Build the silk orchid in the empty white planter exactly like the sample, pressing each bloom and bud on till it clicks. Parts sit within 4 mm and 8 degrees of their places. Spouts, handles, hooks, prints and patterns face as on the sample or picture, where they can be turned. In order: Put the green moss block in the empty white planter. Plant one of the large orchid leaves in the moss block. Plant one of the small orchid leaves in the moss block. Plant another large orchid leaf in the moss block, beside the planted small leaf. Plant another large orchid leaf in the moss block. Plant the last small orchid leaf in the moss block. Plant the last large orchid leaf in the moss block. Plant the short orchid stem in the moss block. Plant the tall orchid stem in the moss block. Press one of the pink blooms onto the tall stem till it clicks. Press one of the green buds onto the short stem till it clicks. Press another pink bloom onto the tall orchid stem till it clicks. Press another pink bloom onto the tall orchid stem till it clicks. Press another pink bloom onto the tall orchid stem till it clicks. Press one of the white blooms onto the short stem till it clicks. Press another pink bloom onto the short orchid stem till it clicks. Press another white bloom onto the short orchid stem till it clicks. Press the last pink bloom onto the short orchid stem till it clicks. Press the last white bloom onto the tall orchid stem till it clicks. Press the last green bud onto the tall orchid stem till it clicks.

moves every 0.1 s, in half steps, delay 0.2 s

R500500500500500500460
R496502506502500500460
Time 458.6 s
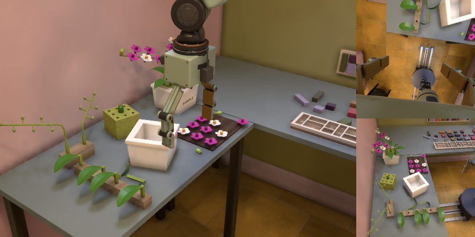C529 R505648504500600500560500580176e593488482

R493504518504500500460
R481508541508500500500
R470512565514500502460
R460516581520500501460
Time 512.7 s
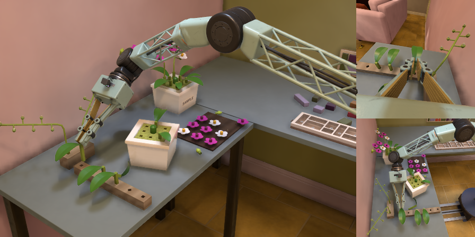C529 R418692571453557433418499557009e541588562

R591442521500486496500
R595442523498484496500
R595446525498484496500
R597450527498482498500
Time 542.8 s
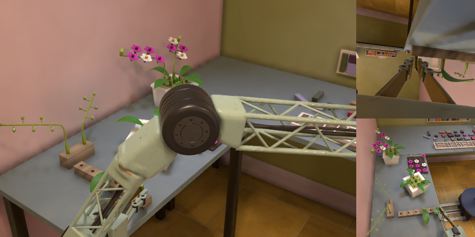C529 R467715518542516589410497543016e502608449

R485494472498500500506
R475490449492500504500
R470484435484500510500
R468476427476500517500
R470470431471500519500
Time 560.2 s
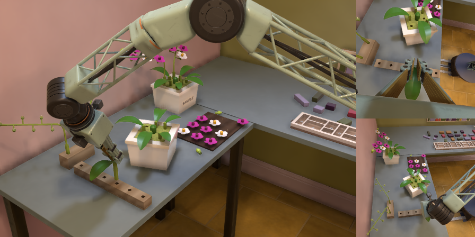C529 R448691543528586542586498448009e524552490

R535442549474468513500
R537446551476468515500
R539450551478468515500
R537454551478468515500
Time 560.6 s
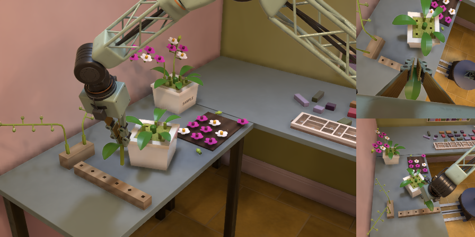C529 R454680552512594532595498470009e541532500

R535460549480466515500
R535464547482466515500
R533468545486466514500
R531470543490464514500
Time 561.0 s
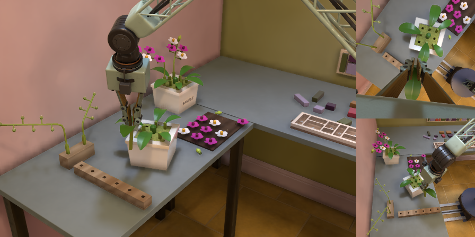C529 R462671562495598520600506493009e557519510

R527476539492462516500
R527480535494462516500
R525486533498462516500
R523488531500462516500
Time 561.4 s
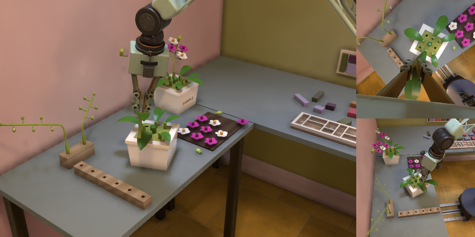C529 R468665571481598511597517518009e569512517

R521490527504462514500
R519494527506462514500
R519496525508462514500
R519500525510462514500
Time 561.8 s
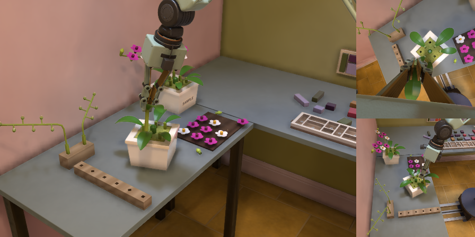C529 R473663577468595505586527543009e577508522

R517504522512462514500
R519506521516464512500
R517508522518464509500
R517510520520466507500
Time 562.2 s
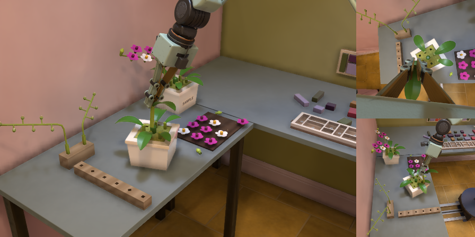C529 R476663582458591502569530566009e582507527

R515514520524466507500
R515516518526468505500
R515518518526470503500
R512522516526472501500
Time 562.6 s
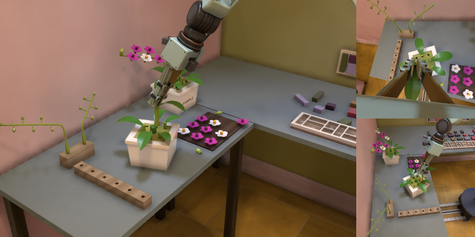C529 R480666586452588505548522585009e584507529

R510530514524474501500
R508534510522478501500
R506536510518484499500
R506530504512490500500
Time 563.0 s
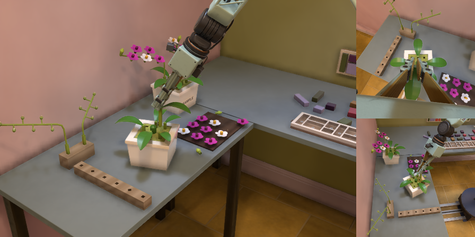C529 R482671589449585510530507595009e583509532

R504520502
hold
hold
hold
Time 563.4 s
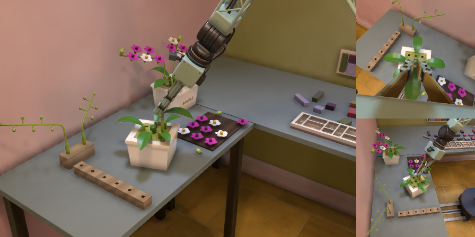C529 R483676590448584513525500597009e581510533

R500506500
R500512500
R500516500
R500514500
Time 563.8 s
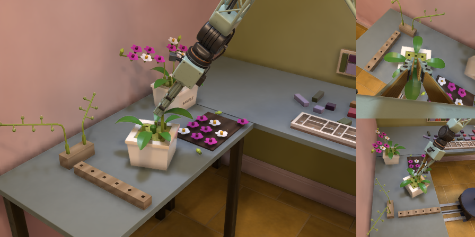C529 R483677590448585513525500597009e581511533

R500512500500498500500
R500510500
hold
hold
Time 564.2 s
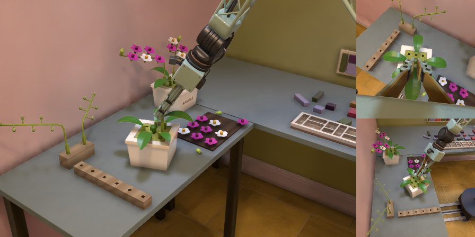C529 R483680590448585513524500597009e579513535

hold
R500508500
R500520500
R500534500
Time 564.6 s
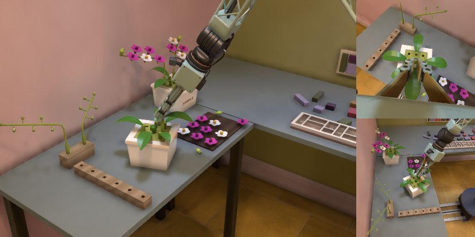C529 R483680590448585513524500597009e579513535

R500542500
R500540500
R500534500
R500524500
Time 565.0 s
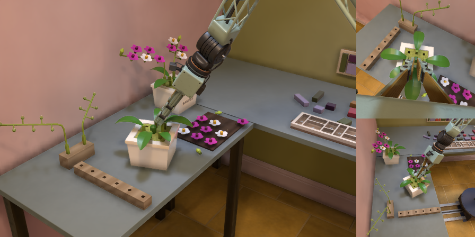C529 R483687590448585512524500597009e576517538

R500516500
R500506500
hold
hold
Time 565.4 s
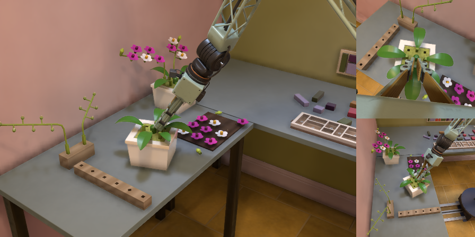C529 R483691590448584513524500597009e574519539

R500506500500500500510
R500506500500500500507
hold
hold
